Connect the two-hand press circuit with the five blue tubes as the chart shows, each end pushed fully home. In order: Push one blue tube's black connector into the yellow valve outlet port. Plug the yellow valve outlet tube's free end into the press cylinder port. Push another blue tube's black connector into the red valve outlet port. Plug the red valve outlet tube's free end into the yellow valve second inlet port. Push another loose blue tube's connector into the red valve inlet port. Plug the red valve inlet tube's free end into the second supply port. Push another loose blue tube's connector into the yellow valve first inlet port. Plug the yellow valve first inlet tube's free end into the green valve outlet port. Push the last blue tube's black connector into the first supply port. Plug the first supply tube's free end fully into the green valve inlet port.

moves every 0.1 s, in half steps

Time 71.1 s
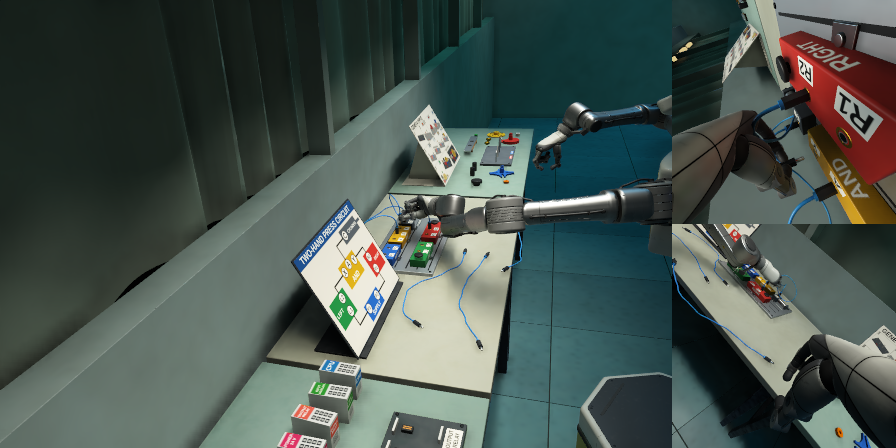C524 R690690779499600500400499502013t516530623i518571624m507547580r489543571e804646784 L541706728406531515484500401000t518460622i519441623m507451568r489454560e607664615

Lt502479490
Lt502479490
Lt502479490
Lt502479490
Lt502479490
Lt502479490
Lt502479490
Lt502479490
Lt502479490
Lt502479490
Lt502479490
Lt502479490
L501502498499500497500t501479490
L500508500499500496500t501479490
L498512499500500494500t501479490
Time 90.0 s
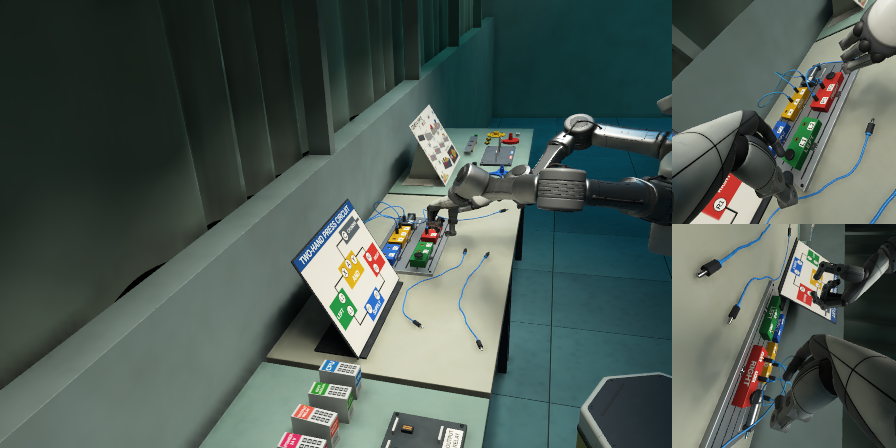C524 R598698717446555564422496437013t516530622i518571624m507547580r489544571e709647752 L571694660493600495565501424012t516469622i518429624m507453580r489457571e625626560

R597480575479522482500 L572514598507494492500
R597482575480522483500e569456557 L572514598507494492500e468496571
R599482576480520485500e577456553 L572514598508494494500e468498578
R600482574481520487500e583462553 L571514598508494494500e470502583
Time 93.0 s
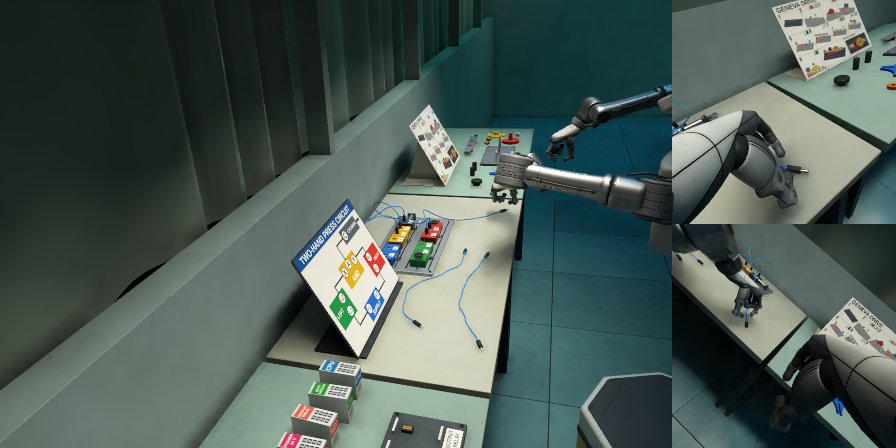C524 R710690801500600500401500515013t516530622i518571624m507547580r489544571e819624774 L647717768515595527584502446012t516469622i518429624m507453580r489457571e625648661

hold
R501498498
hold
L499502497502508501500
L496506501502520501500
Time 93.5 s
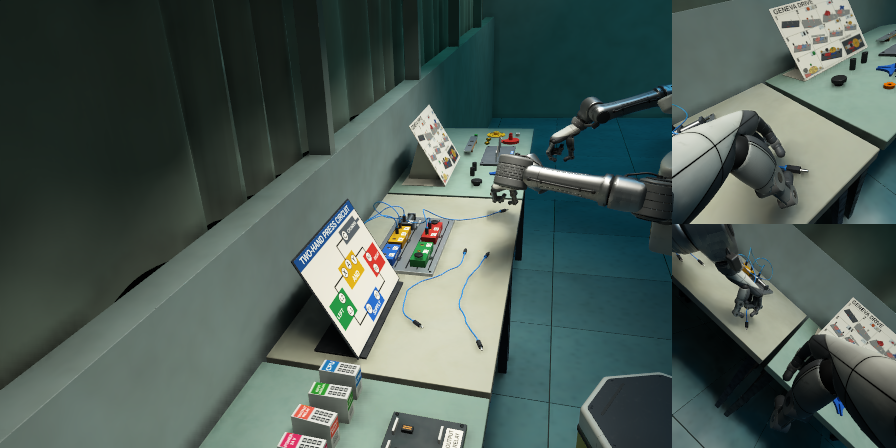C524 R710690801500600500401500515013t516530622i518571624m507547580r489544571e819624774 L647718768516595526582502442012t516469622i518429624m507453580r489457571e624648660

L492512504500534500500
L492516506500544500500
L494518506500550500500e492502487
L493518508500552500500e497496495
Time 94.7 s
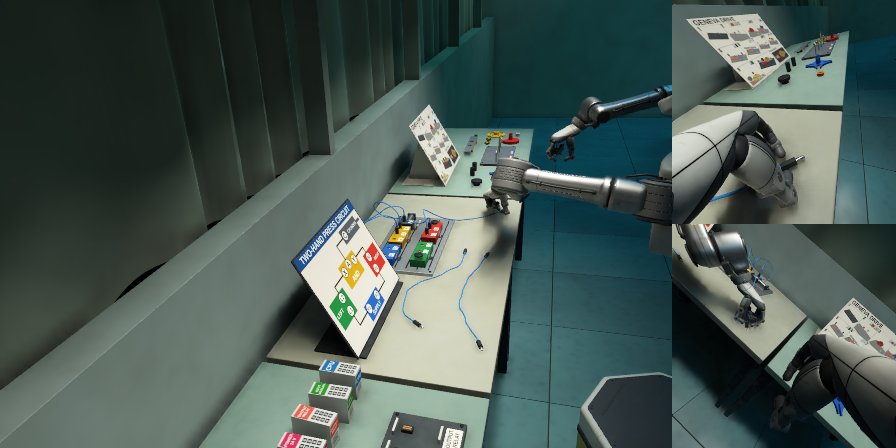C524 R711690801500600500401500515013t516530622i518571624m507547580r489544571e819625774 L645728771528595514538502407009t517467622i518431623m507453580r489457571e622651658

Li500505500
Lt500496501i500504501
L501504496i500504501
Lt500496500i500504500
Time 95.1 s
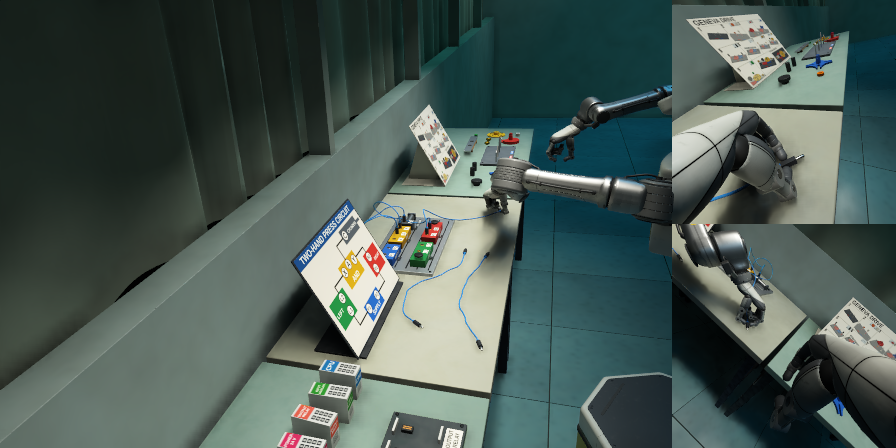C524 R710690801500600500401500515013t516530622i518571624m507547580r489544571e819625774 L645728771528595514538502407002t517463622i519436624m507453580r489457571e623651658

Lt501496500i501505500
Lt500499500i500501500
Lt500496499i501504498m500500499r500500499
Lt500495499i500505498m500500498r500499498
Lt500495499m500500497r500499497
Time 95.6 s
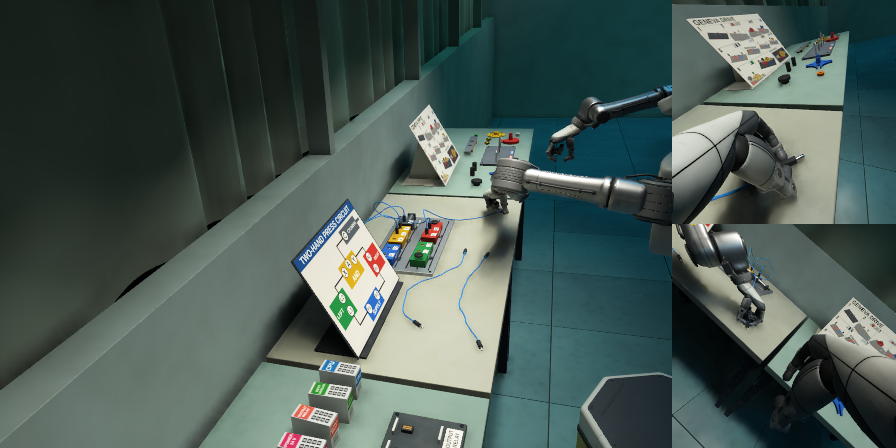C524 R710690801500600500401500515013t516530622i518571624m507547580r489544571e819625774 L645728771528595514538502407000t518462622i519438623m507453578r489456570e622651658

hold
hold
L501500496
L501496496
L499484496499500502500
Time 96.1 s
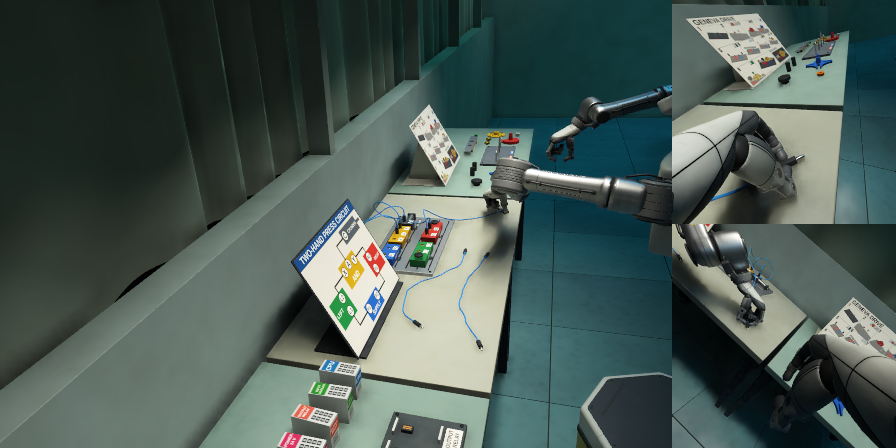C524 R710690801500600500401500515013t516530622i518571624m507547580r489544571e819625774 L645727771528595514538502407000t518462622i519438624m507453577r489456568e623651658

L494468492499500504500m500500499r500500499
L483448482497502508500t500495498i501504498
L467430472495504515500t500494498i501505498m500500498r500500498e506420489
L450420460489506526500t500494498i501506498m500500497r500499497
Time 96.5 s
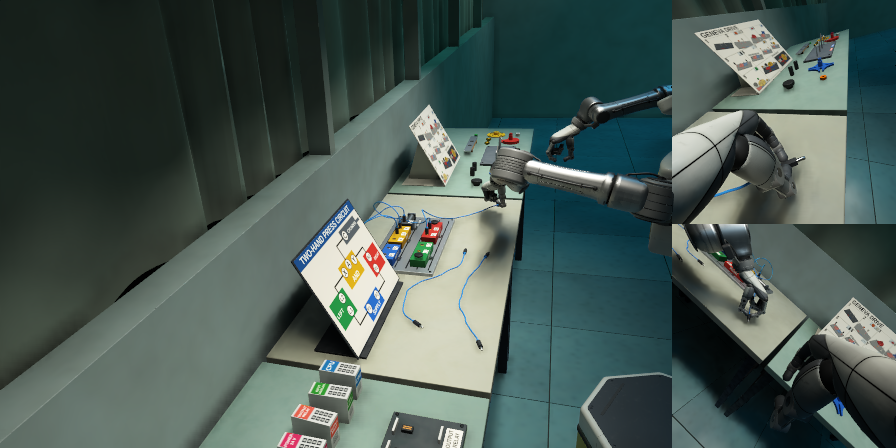C524 R710690801500600500401500515013t516530622i518571624m507547580r489544571e819624774 L641717768522597511536503407000t518460622i519440623m507453575r489456567e622640655

L434418451487508533500t500493497i501507497m500500497
L426428444486508535500t500492497i501508497m500500497r500499498
L421438440485508537500t501491497i502508496
L414448435487508538500t501490497i502509496e505444461
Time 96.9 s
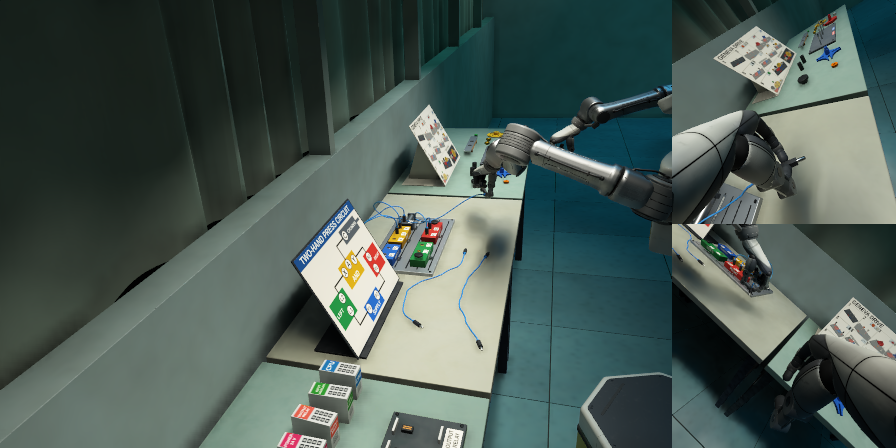C524 R710690801500600500401500515013t516530622i518571624m507547580r489544571e819624774 L624702756496600501530502405000t518461622i519440624m507453572r489454564e623622647

L411456432488510536500t501489496i502510495e501454458
L409464431489508534500t501488495e496468456
L407470431490508535500t501488495i501511494e490480454
L407476431491508533500t501487495i501512494m500499499r500500499e489488452
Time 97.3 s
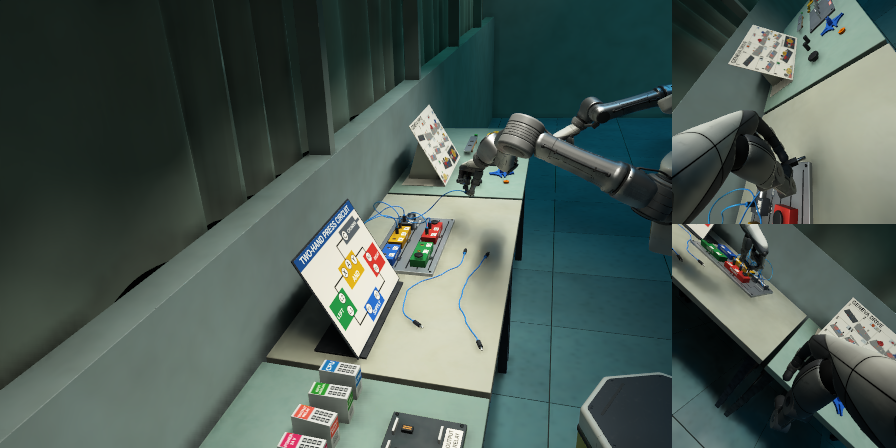C524 R710690801500600500401500515013t516530622i518571624m507547580r489544571e819624774 L603694741470595495523502403000t518460622i519440624m507453571r489454564e622614635

L408482429491506533500t501490496i502509496m500499498r500499498e487496451
L408486429493506534500t501490496m500499498r500499497e483506450
L406492428493508534500t501489495m500499498e482512447
L406498428493508534500t501490495i501509495e480522447
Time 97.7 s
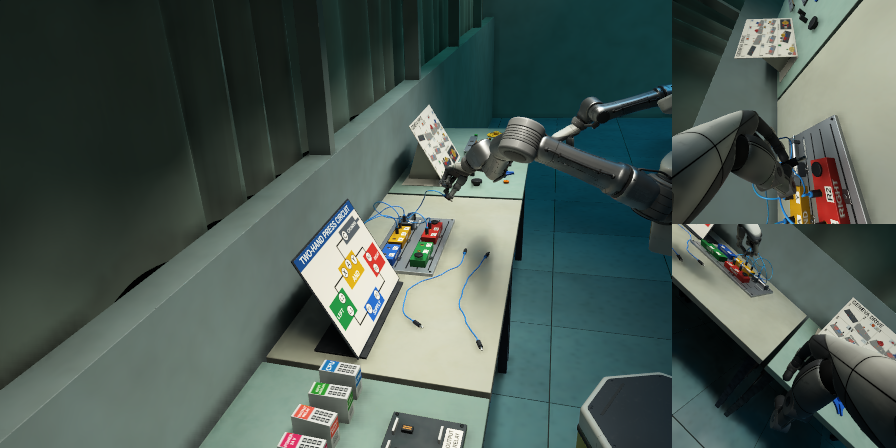C524 R710690801500600500401500515013t516530622i518571624m507547580r489544571e819624774 L581690726446584492517501401000t518460622i521440624m507451569r489453561e619614623

L404504428495508534500e478530446
L405510426494508536500t501488495i501510494
L406514428496508537500t501488496i501510495
L406520428495508539500t501488495
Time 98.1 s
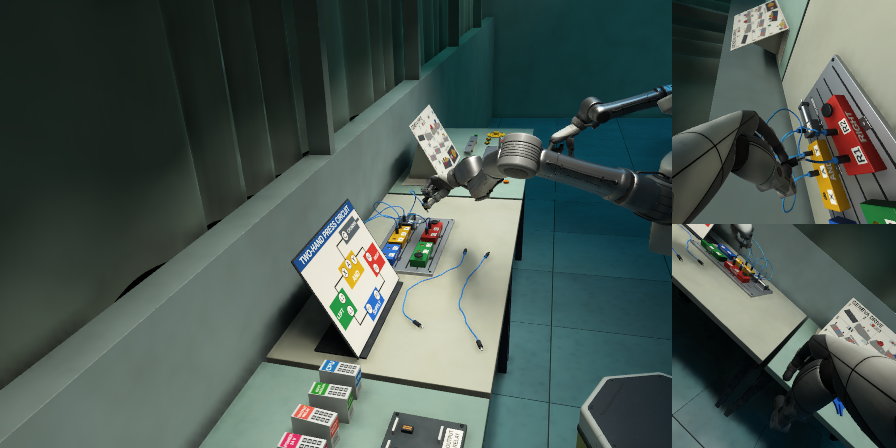C524 R710690801500600500401500515013t516530622i518571624m507547580r489544571e819624774 L559691711425566493511501401000t518460622i520440623m507451568r489453560e614622609

L406526428497508539500t502486494i502512494e477566448
L407536431497510541500t502484493i503514492e481574451
L412544435497510539500t502482492i503516491e481590456
L426546444500508532500t502480491i500518489e486584468
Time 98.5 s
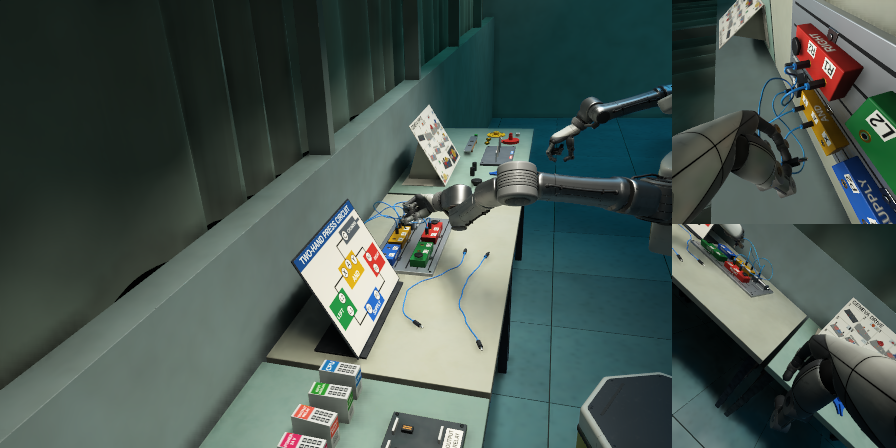C524 R710690801500600500401500515013t516530622i518571624m507547580r489544571e819624774 L538698696409541497504500400000t518460622i524441624m507451568r489453560e609638598

R501498498 L441542455501506523500t503478489i500520488
L463534471500504513500t503480490i503518489m500500499
L481520481t502485493i502512493r500500499
L494508492t502489495i502508496
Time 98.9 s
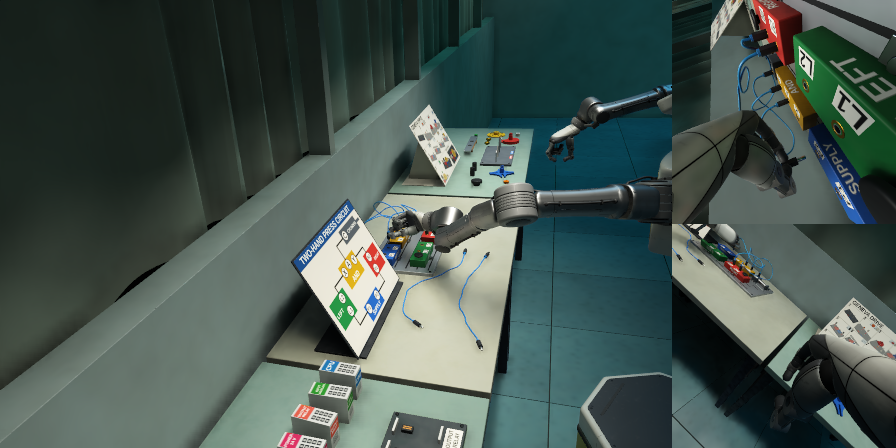C524 R710690801500600500401500515013t516530622i518571624m507547580r489544571e819624774 L528705689405531499501500400000t518460623i519440624m507451568r489453560e608648593

hold
hold
hold
hold
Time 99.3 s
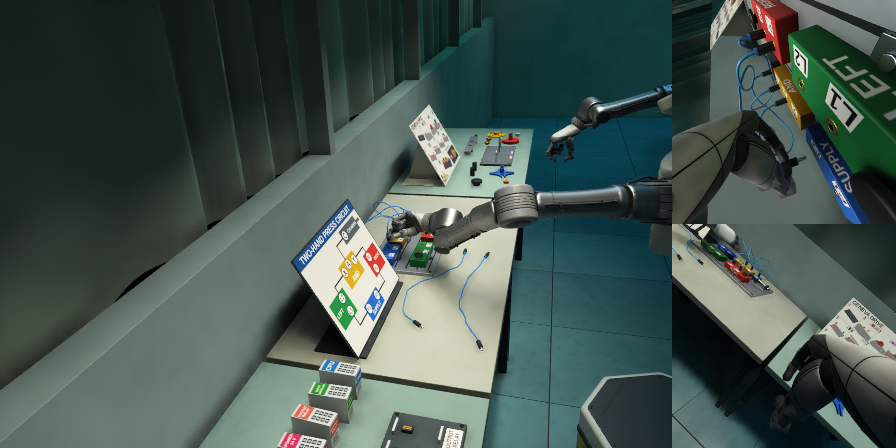C524 R710690801500600500401500515013t516530622i518571624m507547580r489544571e819624774 L528706689405531499501500400000t518460622i520440624m507451567r489453560e608649593

hold
L501496503
hold
L502496501
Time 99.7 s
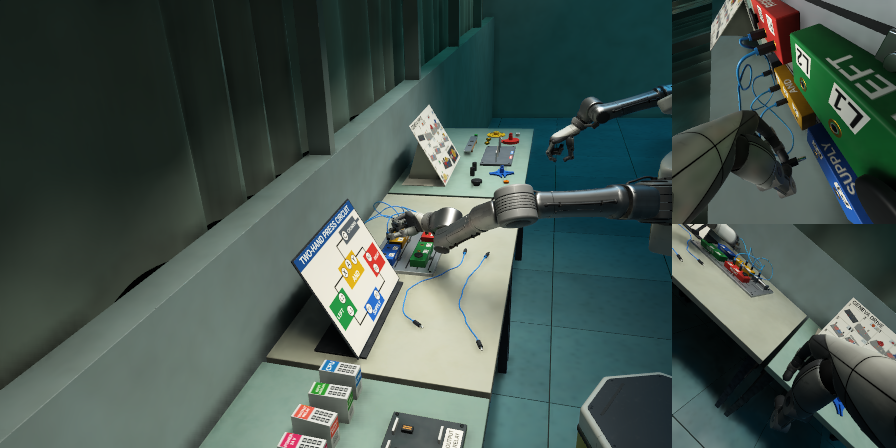C524 R710690801500600500401500515013t516530622i518571624m507547580r489544571e819624774 L528706689405531499501500400000t518460622i520440624m507451567r489453560e608648594

hold
hold
hold
L501504496504500501500
L501510496
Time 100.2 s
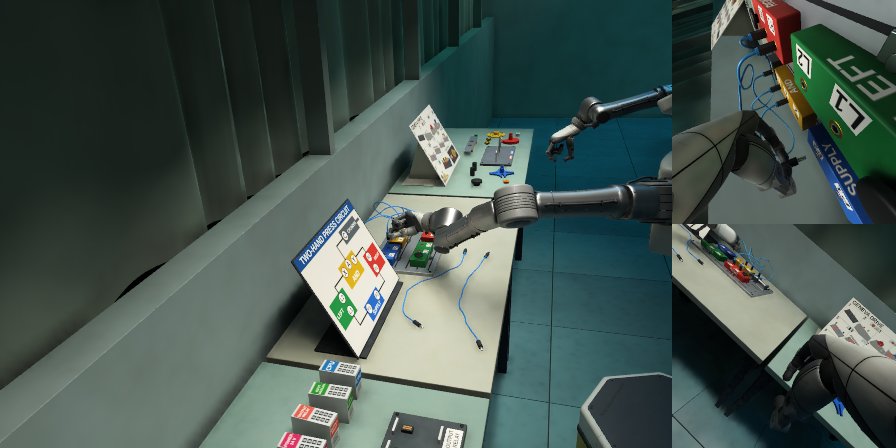C524 R710690801500600500401500515013t516530622i518571624m507547580r489544571e819624774 L528706689405531499501501400000t518460622i520440624m507451567r489453560e608649593

L499514496504500499500
L501514496504500499500
L501512498
L501510498
